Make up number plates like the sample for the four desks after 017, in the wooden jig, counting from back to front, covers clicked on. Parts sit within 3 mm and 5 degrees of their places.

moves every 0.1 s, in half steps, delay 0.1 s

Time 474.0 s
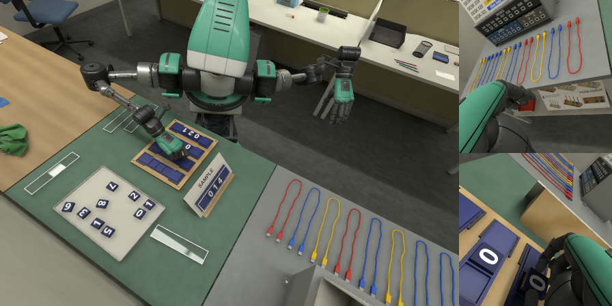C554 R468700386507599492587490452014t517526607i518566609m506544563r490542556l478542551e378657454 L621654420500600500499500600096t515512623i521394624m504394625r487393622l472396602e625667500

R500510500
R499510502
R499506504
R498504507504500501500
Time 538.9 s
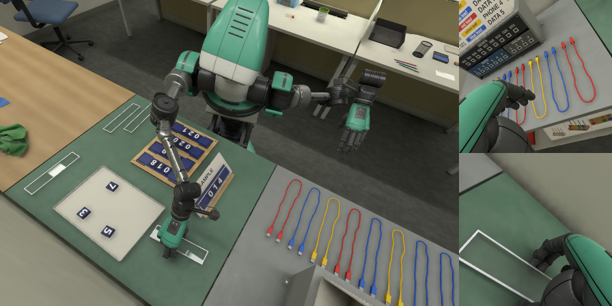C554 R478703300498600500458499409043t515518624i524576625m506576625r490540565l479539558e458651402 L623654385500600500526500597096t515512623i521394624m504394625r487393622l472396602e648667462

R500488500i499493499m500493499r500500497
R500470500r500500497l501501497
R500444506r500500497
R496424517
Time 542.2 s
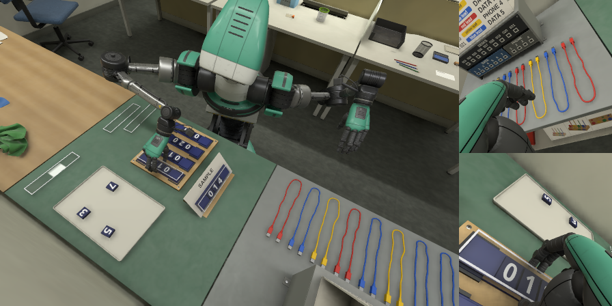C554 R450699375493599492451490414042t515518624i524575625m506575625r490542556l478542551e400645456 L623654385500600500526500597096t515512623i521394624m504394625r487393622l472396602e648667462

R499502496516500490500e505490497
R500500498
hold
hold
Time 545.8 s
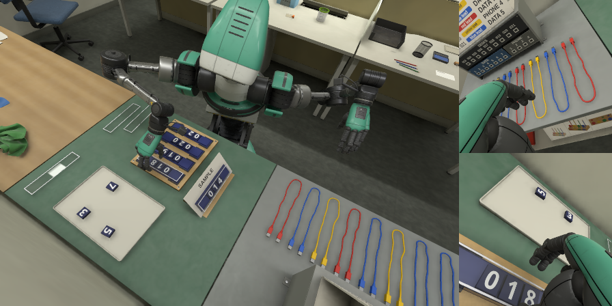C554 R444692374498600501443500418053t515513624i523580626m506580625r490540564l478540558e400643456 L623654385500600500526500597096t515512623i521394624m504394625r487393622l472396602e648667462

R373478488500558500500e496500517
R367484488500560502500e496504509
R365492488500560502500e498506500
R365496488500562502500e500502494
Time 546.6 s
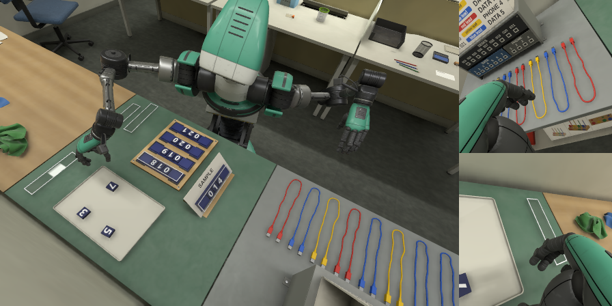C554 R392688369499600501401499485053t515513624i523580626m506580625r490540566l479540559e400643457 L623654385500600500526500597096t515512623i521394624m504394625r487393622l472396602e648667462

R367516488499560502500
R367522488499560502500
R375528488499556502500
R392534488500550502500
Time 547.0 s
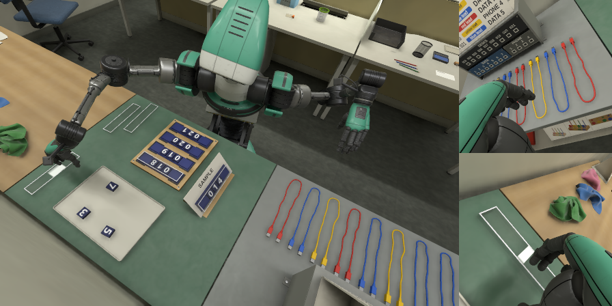C554 R366691367500600501403499526053t515513624i523580626m506580625r490540566l479540559e403643447 L623653385500600500526500597096t515512623i521394624m504394625r487393622l472396602e648667462

R415534490499540502500
R443530494499526504500
R464522497499514504500
R485512498
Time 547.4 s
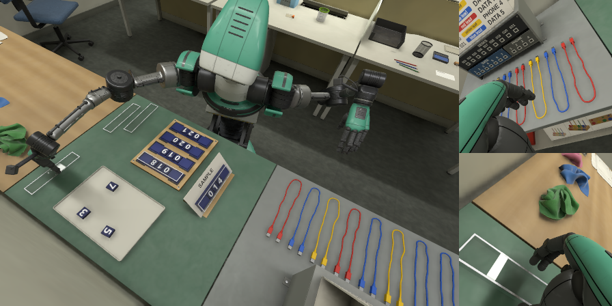C554 R350696366499600501412499548053t515513624i523580626m506580625r490540566l479540559e412648431 L623654385500600500526500597096t515512623i521394624m504394625r487393622l472396602e648667462

R496506499500502502500
hold
R500500500
hold
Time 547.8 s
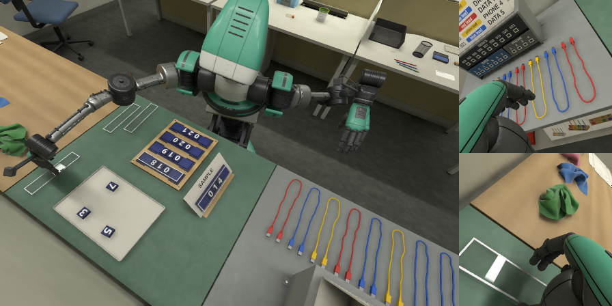C554 R349697365498600501413498550053t515513624i523580626m506580625r490540566l479540559e414650427 L623653385500600500526500597096t515512623i521394624m504394625r487393622l472396602e648667462

R500500500
R500512500
R500528502
R500530502
R500522500
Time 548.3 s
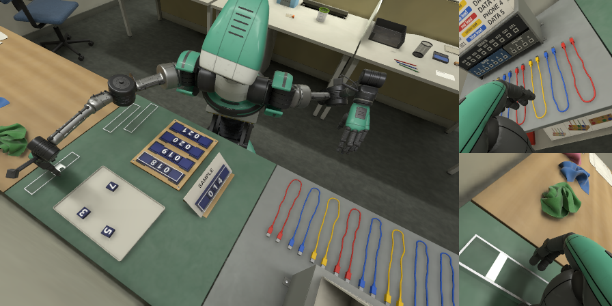C554 R349701365498600501413498550053t515513624i523580626m506580625r490540566l479540559e414651428 L623654385500600500526500597096t515512623i521394624m504394625r487393622l472396602e648667462

hold
R502502500
hold
hold
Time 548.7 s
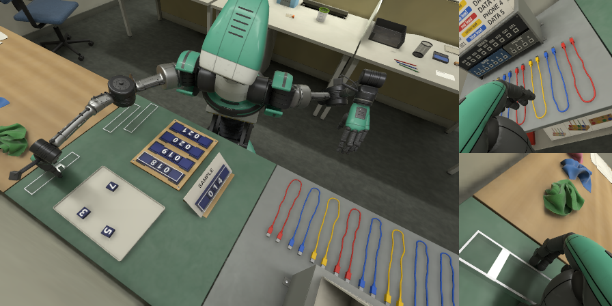C554 R349703365498600501413498550053t515513624i523580626m506580625r490540566l479540559e413652428 L623654385500600500526500597096t515512623i521394624m504394625r487393622l472396602e648667462

hold
R500500500t500505500i500495500m500495500
hold
Rt500505500i500495500m500495500
Rt500504500i500494500m500495500
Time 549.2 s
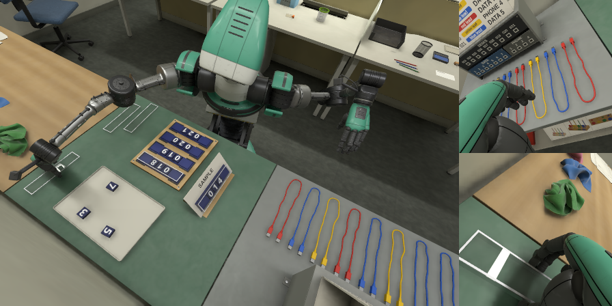C554 R349703365498600501413498550045t515516625i523576626m506576626r490540566l479540559e413652428 L623654385500600500526500597096t515512623i521394624m504394625r487393622l472396602e648667462

Rt500503500i500498500m500498500
Rt501508499i500497499m500497499r500500498l500500499
Rt501514498i500495499m500495498r500500497l500500497
hold
R500488500t501514498i499493499m499493498r500500497
R500468502i499492499r500500497l501501498
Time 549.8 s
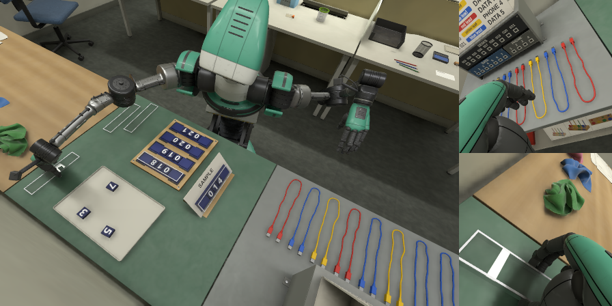C554 R349703365498600501413498550043t515517625i524575625m507575625r490540563l479540556e413652428 L623654385500600500526500597096t515512623i521394624m504394625r487393622l472396602e648667462

R503444503l501501498
R503426505r500500497l501501498e503462505
R506418509l500500498
R509414512r500501497l500500498
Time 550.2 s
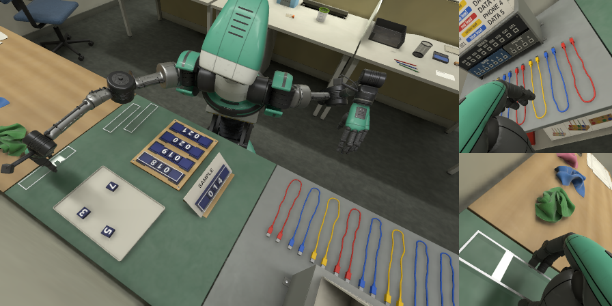C554 R350691366498600501413498550042t515517625i524575626m506575625r490540560l479541554e413648429 L622653385500600500526500597096t515512623i521394624m504394625r487393622l472396602e648667462

R512420514
R512428514r500501498l500501498
R509448512
R504472507
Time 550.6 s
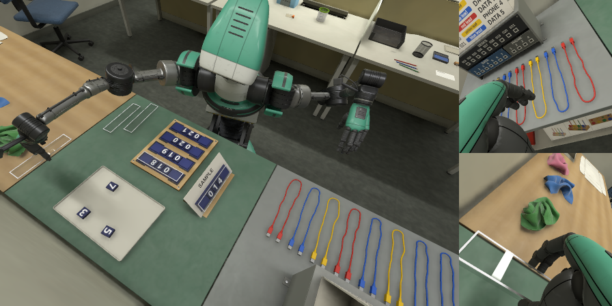C554 R352676369498600501413498550042t515517625i524575626m506575625r490541557l479541552e413641431 L623654385500600500526500597096t515512623i521394624m504394625r487393622l472396602e648667462

Rm500494499r499501499
hold
hold
Rt500514498r500502499
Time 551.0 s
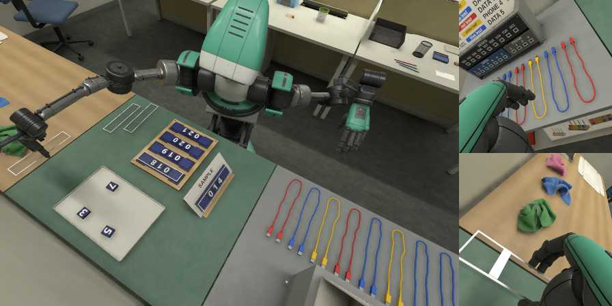C554 R352674369498600501413498550042t515517625i524575626m506575625r490542556l478542551e413640432 L622654385500600500526500597096t515512623i521394624m504394625r487393622l472396602e648667462

B497503493
B491510481
R501498504 B483518465
R505492505498500500500 B477525452
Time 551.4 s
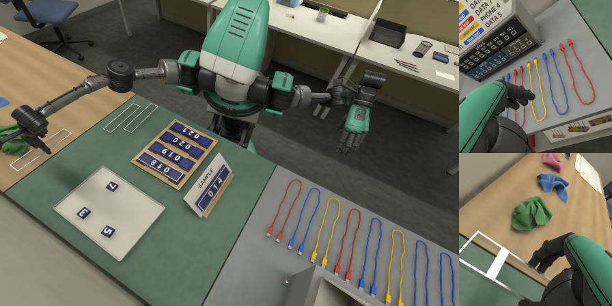C554 R351675376499600502415498553042t514517625i524574626m506575625r490543556l478542551e414640435 L621653383501600500529500596096t515512623i521394624m504394625r487393622l472396602e649667460

B471531439
B467536430
B465540423
B464541421
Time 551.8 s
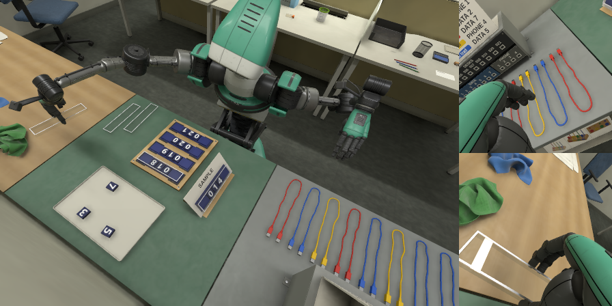C554 R350675417499600501426498567042t514517625i524574626m506575625r490543556l478542551e421639462 L618653377500600500545500589096t515512623i521394624m504394625r487393622l472396602e658667449

B464541421
B466539425
B469535432
B474529443
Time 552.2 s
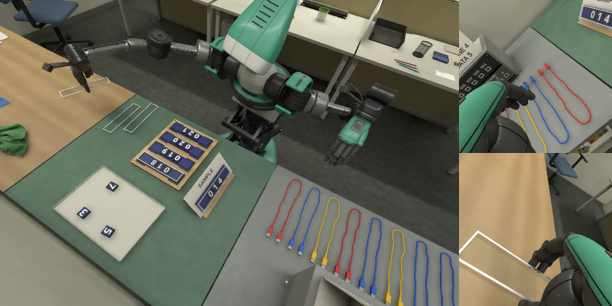C554 R359674465499600501441498581042t514517625i524574626m506575625r490543556l478542551e438639495 L613653370500600500563500578096t515512623i521394624m504394625r487393622l472396602e666667431

B479522457
B486514471
B493506487
hold
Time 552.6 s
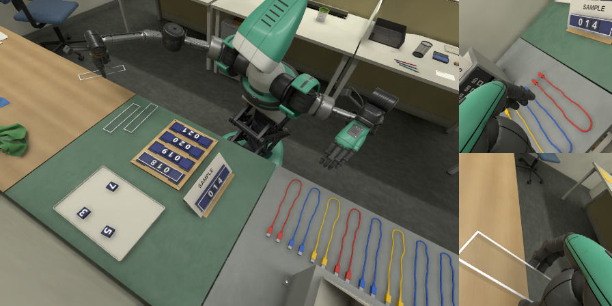C554 R368674489499600501451498587042t514517625i524574626m506575625r490543556l478542551e451640513 L609654367500600500571500570096t515512623i521394624m504394625r487393622l472396602e669667420

hold
hold
hold
hold
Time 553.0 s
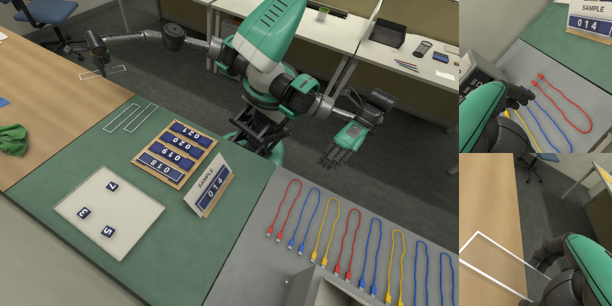C554 R367674489499600502451498587042t514517625i524574626m506575625r490543556l478542551e452640513 L609654366500600500571500570096t515512623i521394624m504394625r487393622l472396602e669667419

hold
Rt502514497m500493498
hold
hold
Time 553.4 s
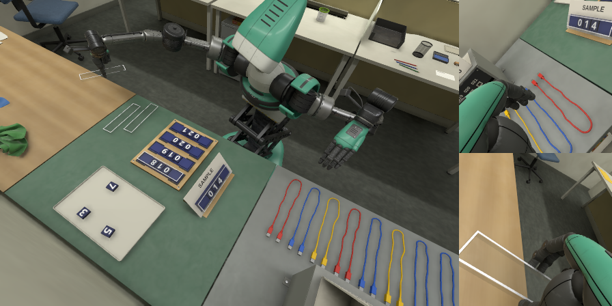C554 R367674489499600502451498587042t515517624i524574626m506575625r490543556l478542551e452639513 L609654367500600500571500570096t515512623i521394624m504394625r487393622l472396602e669667420

hold
R518492481500488500500
R537486460500476500500
R561482437500462502500
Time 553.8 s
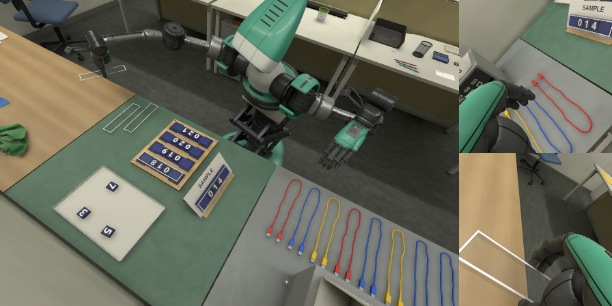C554 R369674487499600502446498584042t515517624i524574626m506575625r490543556l478542551e451639515 L609654367500600500571500570096t515512623i521394624m504394625r487393622l472396602e669667420

R574482424500452502500
R585484411500444500500e507486544
R590490406500442498500e507484527
R591496403500440498500
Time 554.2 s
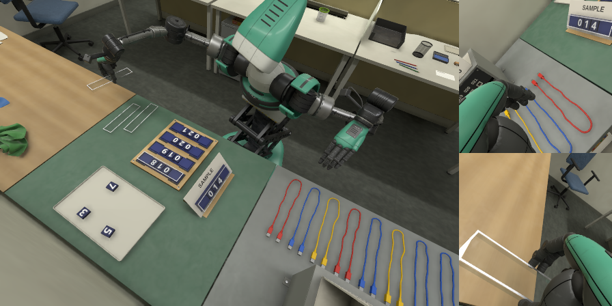C554 R384671471497600502422497562042t515517624i524574626m506575625r490543556l478542551e452637525 L609653367500600500571500570096t515512623i521394624m504394625r487393622l472396602e669667420

R591500403500440500500
R591504401500438500500
R593508401501440498500e501494489
R591512403501440498500e501496485
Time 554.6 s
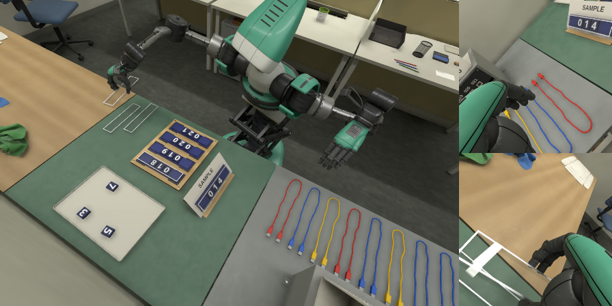C554 R402672452497600502403496525042t515517624i524574626m506575625r490543556l478542551e453636527 L609653367500600500571500570096t515512623i521394624m504394625r487393622l472396602e669667420

R591514403500440498500e501494477
R591520403500440498500e500498473
R591522403500440498500
R589526404500440500500
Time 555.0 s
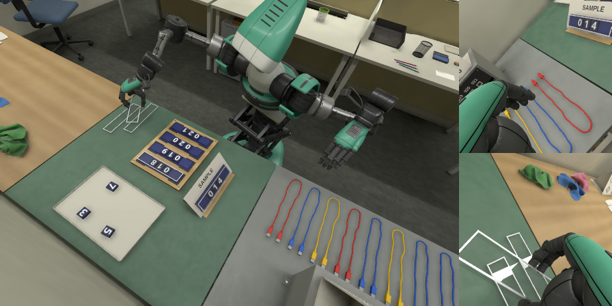C554 R420675433497600502401497485042t515517624i524574626m506575625r490543556l478542551e453635522 L609653367500600500571500570096t515512623i521394624m504394625r487393622l472396602e669667420

R587530404500440500500
R587534404500440498500e502506450
R587536404500442498500e503506448
R586540406500444498500e506512441
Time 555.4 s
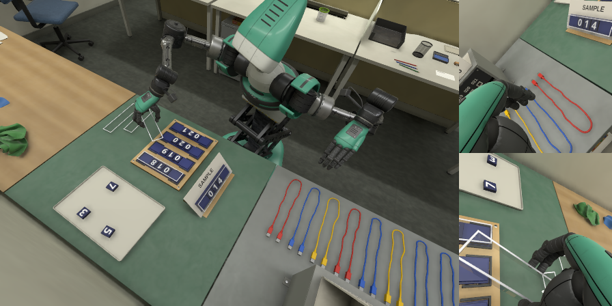C554 R438682414497600502415498447042t515517624i524574626m506575625r490543556l478542551e453636514 L609654367500600500571500570096t515512623i521394624m504394625r487393622l472396602e669667420

R585544409500444498500e506518441
R574546418500450498500
R563548431500458498500
R545538450498470499500
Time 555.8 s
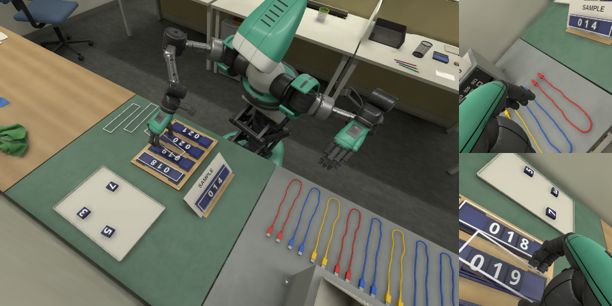C554 R454691397497600502440500420042t515517624i524574626m506575625r490543556l478542551e454639501 L609654367500600500571500570096t515512623i521394624m504394625r487393622l472396602e669667420

R529530468498480499500
R513516484498490500500
hold
hold
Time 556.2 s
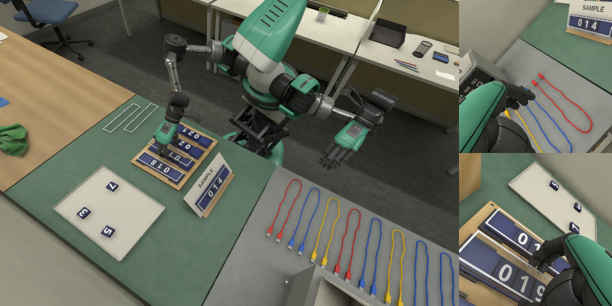C554 R459696391497600501450500413042t515517624i524574626m506575625r490543556l478542551e455642496 L609653367500600500571500570096t515512623i521394624m504394625r487393622l472396602e669667419

hold
R500508502486500503500
R503514503477498508500
R503516505481498507500e491506523
R502512501
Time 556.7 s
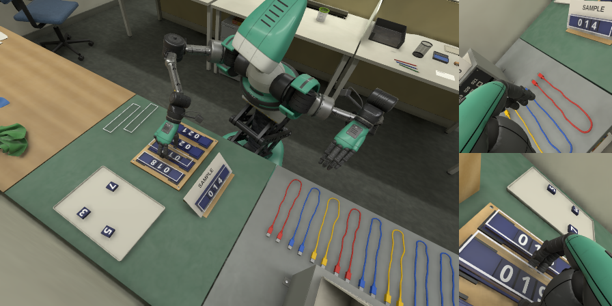C554 R459697391495600494451492413042t515517624i524574626m506575625r490543556l478542551e453644499 L609654366500600500571500570096t515512623i521394624m504394625r487393622l472396602e669667420

R499506496
R497506495502500500500
R494502493511500493500
R497504495518500489500
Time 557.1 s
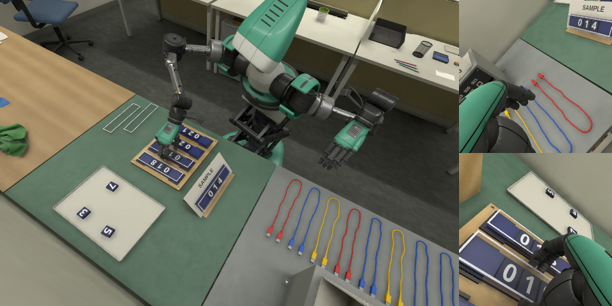C554 R459699390494599491452489413042t515517624i524574626m506575625r490543556l478542551e453644499 L609654367500600500571500570096t515512623i521394624m504394625r487393622l472396602e669667420

R499504494514500490500t500514498
R500502498507500496500
hold
hold
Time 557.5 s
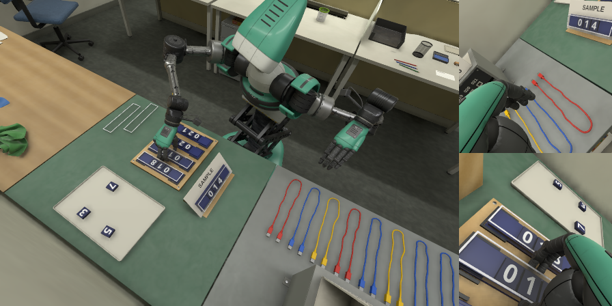C554 R459700390499600500451499413042t515517624i524574626m506574625r490543556l478542551e454644496 L609654367500600500571500570096t515512623i521394624m504394625r487393622l472396602e669667420

hold
R500504500t502526494i498488497m500490497r500499501l500500501
R500510500t503539488i498481495m500483494
R500518500t504543485i498479494m499481493
R500526500t504544484
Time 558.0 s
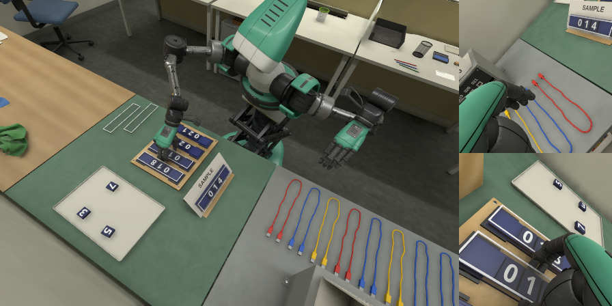C554 R459700390499600499451499413041t515517624i523573625m507573625r490542557l478542552e454644495 L609653367500600500571500570096t515512623i521394624m504394625r487393622l472396602e669667420

R500534500i498479494r500501499l500500499
R500540500m499480493
R498540500
R498536500
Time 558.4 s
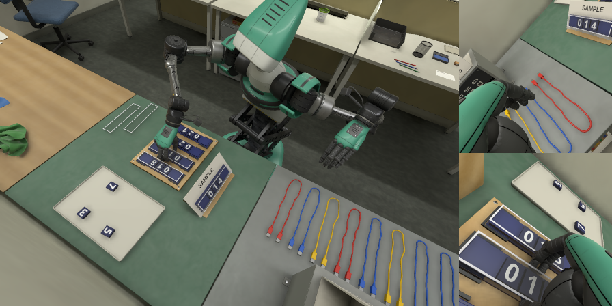C554 R459701390498600498451497413040t514518624i523573625m506573624r490543556l478542551e454645495 L609653367500600499571501570096t515512623i521394624m504394625r487393622l472396602e669667420

R498518500
R498500500e502490500
R498498500
hold
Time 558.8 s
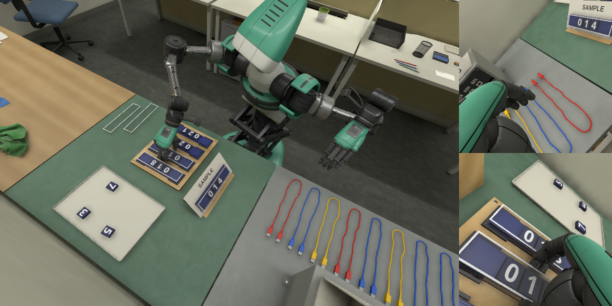C554 R459700390499600500451499413041t514518624i523573625m505573624r490543556l478542551e454645495 L609654367500600500571500570096t515512623i521394624m504394625r487393622l472396602e669667420

hold
R498500500
hold
Rt502523495i500489498m500490497
Rt500501500i500500501m500499500
Rt500499500i500501500m500501500
Rt500499500i499501500m500501500
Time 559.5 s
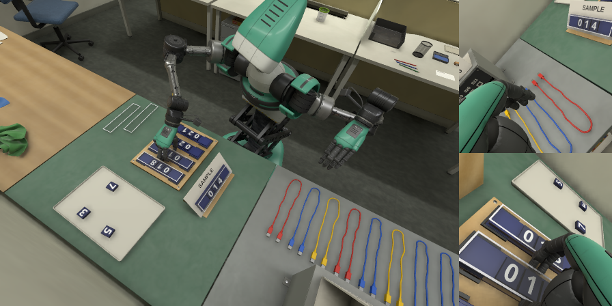C554 R459700390499600500451499413042t514517624i523574625m506574625r490543556l478542551e455644495 L609653367500600500571500570096t515512623i521394624m504394625r487393622l472396602e669667420

Rt500499500i500502500m500502500
Rt500498500i500503500m500503500
Rt500495500i500506500m500507500r500498503l501499503
Rt500497500i501505500m500508500r500497504
Rt501499500i501502500m501509500r500498507l501498506
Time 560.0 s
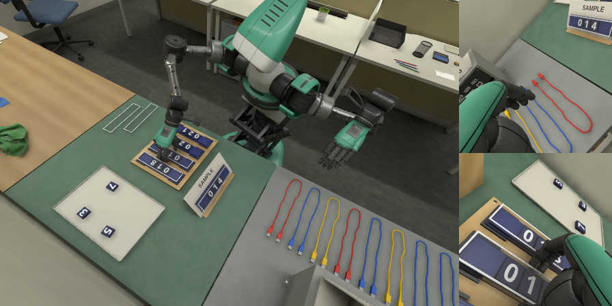C554 R459700390499600500451499413050t514513624i523578626m506577625r490543556l478541551e455644496 L609653367500600500571500570096t515512623i521394624m504394625r487393622l472396602e669667420

Rt501502500l500499504
R500490498m501507501r500499503l500500503
R500472498r500500502l500500502
R488458509500508500500r500500502l501499502
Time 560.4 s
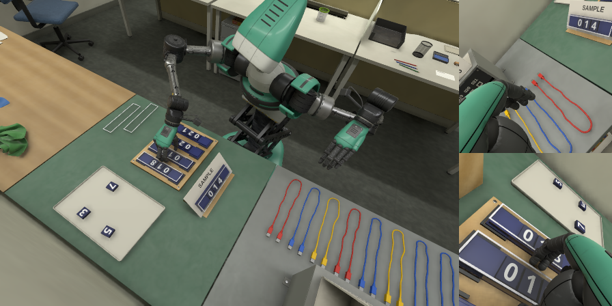C554 R459700390499600500451499413054t515512624i524580626m506582625r490540563l478540557e455644496 L609653367500600500571500570096t515512623i521394624m504394625r487393622l472396602e669667420

R466452529500522500500m500498500r500500502l500500501
R441460552500540500500m500494500r500500502l500500501
R418470570502556500500l500500501e494478541
R404484579502564500500e494480543
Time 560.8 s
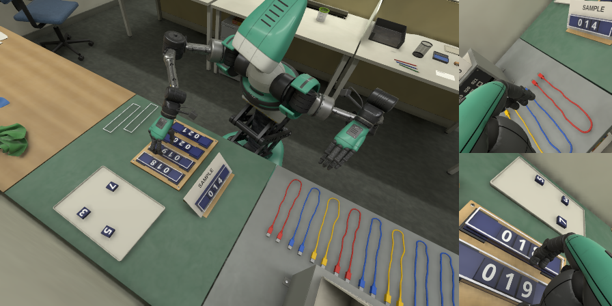C554 R453691395499600499439499421054t515513624i524580626m507584626r490540565l478539559e454641500 L609653367500600500571500570096t515512623i521394624m504394625r487393622l472396602e669667420

R401488582502566500500
R401496584502568500500
R399500583502568501500
R399506583502568501500e497498521
